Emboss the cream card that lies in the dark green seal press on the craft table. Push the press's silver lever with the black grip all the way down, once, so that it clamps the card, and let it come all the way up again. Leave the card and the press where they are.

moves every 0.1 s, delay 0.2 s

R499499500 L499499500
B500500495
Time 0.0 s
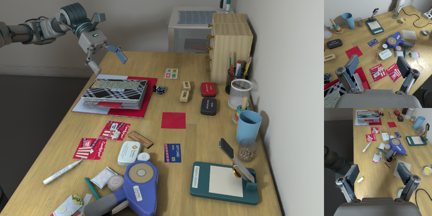C535 R418590315528557577596490473096e343604245 L459593437560557444436493424096e372592516

B500500481
B500500464
B500500450
B500500441
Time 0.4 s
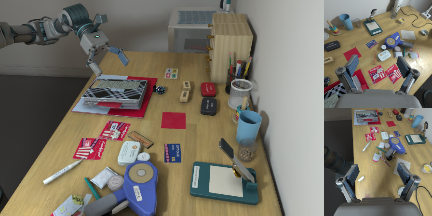C535 R414590311532557576594490467096e335604245 L463593430557557441431493428096e380592514

B500500437
B500500439
B500500448
B500500462
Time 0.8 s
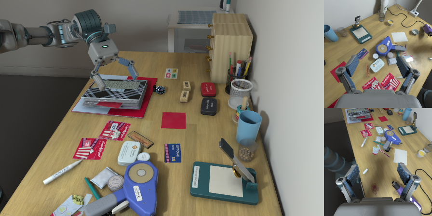C535 R400590298546557568586490450096e311604248 L470593406545557431419493442096e404592505

B500500479
hold
hold
hold
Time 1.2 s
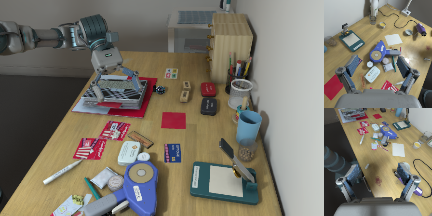C535 R394590294551557565582490444096e301604251 L471593396539557428415493448096e414592499

R499498501
L499498501
hold
hold
hold
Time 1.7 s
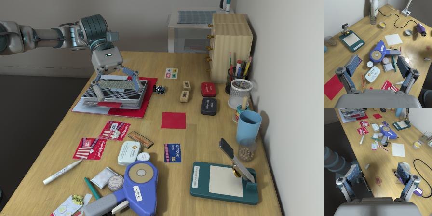C535 R394590294551557565582490444096e301604250 L471593397540557428415493448096e413592500

L508499498501497502460
L517499495503494504460
L526499492504491505460
L533499491505489506460
L536498490506487508460
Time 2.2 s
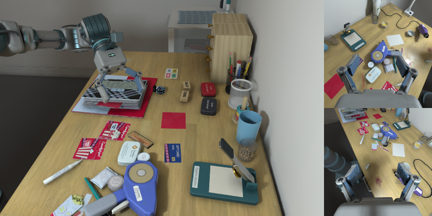C535 R394590294551557565582490444096e301604250 L476593395541561432419491443078e421595493

L537497489507487508460
L538497488507486508469
L539498488506486508500
L539499489506486508500
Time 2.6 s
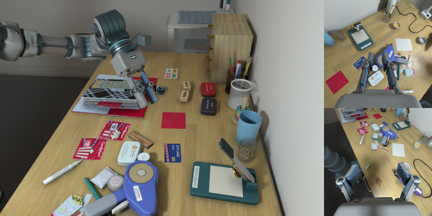C535 R394590294551557565582490444096e301604250 L495593388544574449434488426000e437596474

L538500489507486508500
L538501489507486507500
L538503489506486507500
L538506490506486508500
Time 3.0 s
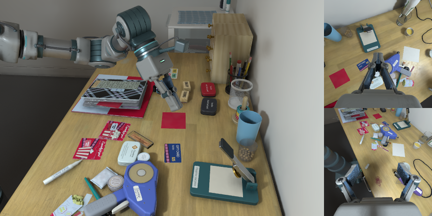C535 R394590294551557565582490444096e301604250 L510593383543583464449489414000e448590455

L537507490506487508500
L533508491506488507500
L529509492505489505500
L523508494504491504500
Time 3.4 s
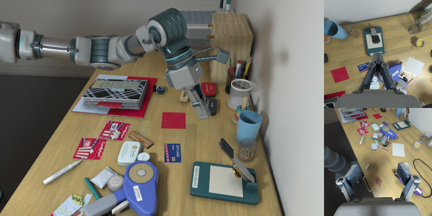C535 R394590294551557565582490444096e301604251 L528597377536592483470494405000e454580435

L516507497503493503500
L508504500
hold
hold
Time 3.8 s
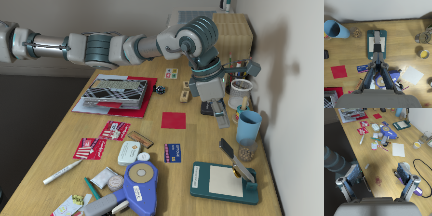C535 R394590294551557565582490444096e301604251 L535600374532594491480498402000e455573423

hold
hold
hold
L498499501
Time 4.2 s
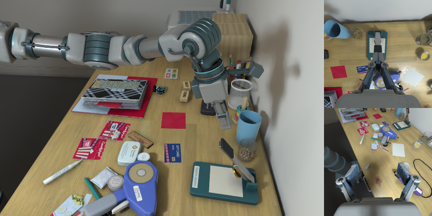C535 R394590294551557565582490444096e301604251 L535600374533594491480498402000e455574424

L497498502
hold
hold
hold
L504506500
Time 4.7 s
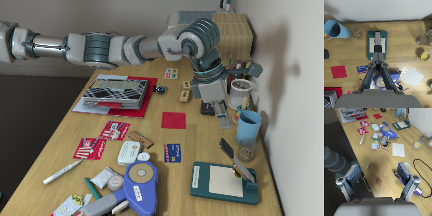C535 R394590294551557565582490444096e301604251 L535600374533594491480498402000e455574424

L508515499
L508521498
L507524499
L503523500
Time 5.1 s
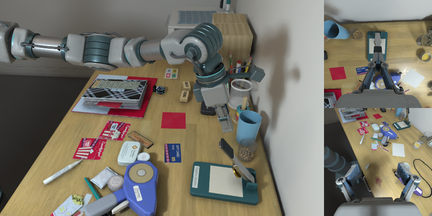C535 R394590294551557565582490444096e301604251 L538606373533594491480498402000e455574421

L498519501
L493515503
L488515504
L483521504
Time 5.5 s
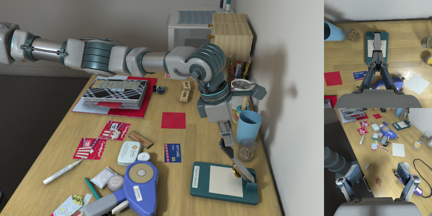C535 R394590294551557565582490444096e301604251 L539614373534594491480498402000e454579422

L481524505
L480528505e493527513
L481531505
L483534504
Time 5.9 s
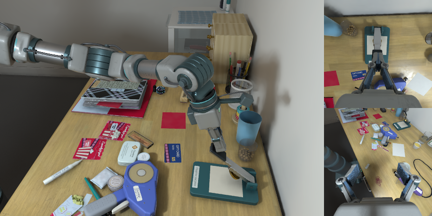C535 R394590294551557565582490444096e301604251 L532621374534593491480498402000e452589430

L486534504
L489533503
L492531503
L494528503
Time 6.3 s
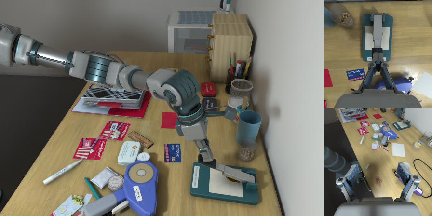C535 R394590294551557565582490444096e301604251 L526632375534593490480497402000e450597435

L496524502
L498520502
L499518502
L499516502
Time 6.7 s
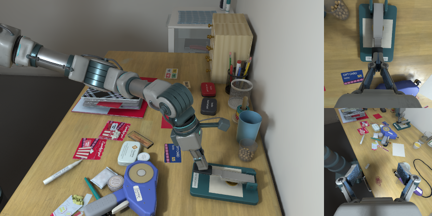C535 R394590294551557565582490444096e301604250 L524640376534593491480497402000e448600436

L500518502
hold
L500518502
hold
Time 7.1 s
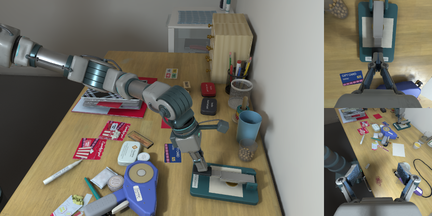C535 R393590294551556565582490444096e301604250 L524640376535593490480497402000e448600435

hold
L501511502
L503504501
L505493501
L507483501
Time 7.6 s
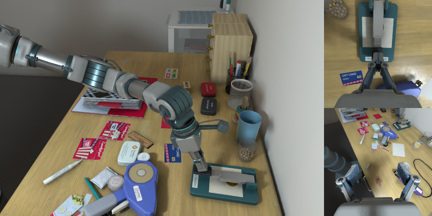C535 R394590294551557565582490444096e301604250 L524640376534594491480497402000e448599435

L510480501
L513479500
L516478500
L518479499
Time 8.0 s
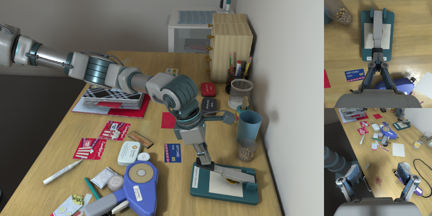C535 R394590294551557565582490444096e301604250 L528628375534594491480497402000e451592432

L520481499
L520482499
L516484500
L512485500
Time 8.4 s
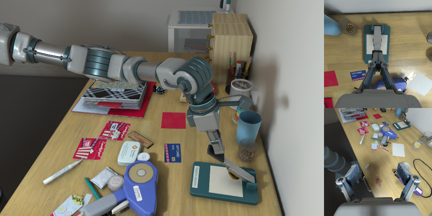C535 R394590294551557565582490444096e301604250 L537618373533594491480497402000e454581423

L507482501
L501476501
L494470503
L488467505500500500540
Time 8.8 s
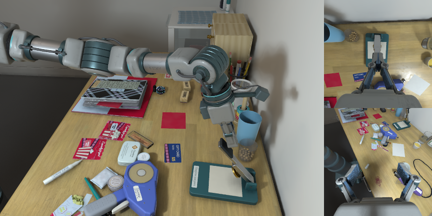C535 R394590294551557565582490444096e301604251 L541612373533594491480498402000e454573417

L478468508500500500540
L468470510500500500540e500511526
L462476512500500500540
L460481513500500501540
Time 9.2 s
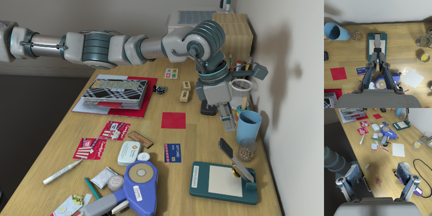C535 R394590294551557565582490444096e301604251 L534598375534594491480498402021e455574427

L461486513500500501540e498503528
L465491511500500501530e497497529
L473495509e498492523
L482497506500500502500e498492515
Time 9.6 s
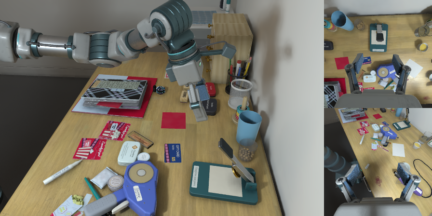C535 R394590294551557565582490444096e301604250 L518590380535593491480498402094e454577441

L491498503e499495506
hold
hold
L499499501
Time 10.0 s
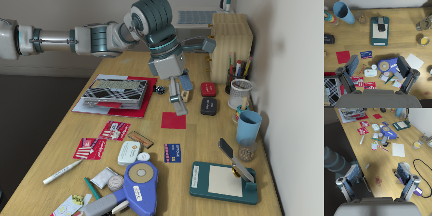C535 R394590294551557565582490444096e301604251 L512589382534594491480498402096e454575446

hold
hold
hold
hold
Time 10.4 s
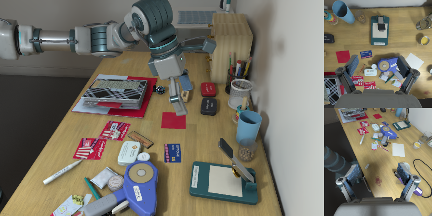C535 R394590294551557565582490444096e301604251 L512589382533594491480498402096e454575446

hold
hold
hold
hold
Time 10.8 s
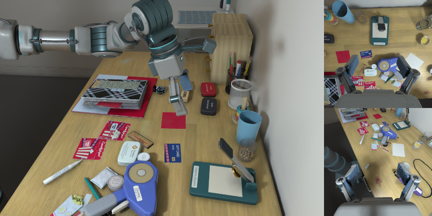C535 R394590294551557565582490444096e301604251 L512589382533594491480498402096e454575446

hold
hold
hold
hold
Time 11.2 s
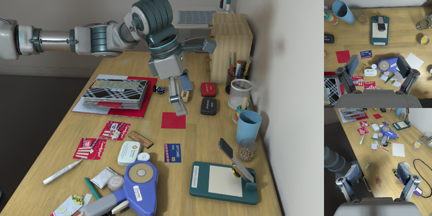C535 R394590294551557565582490444096e301604251 L512589382533594491480498402096e454575446

done
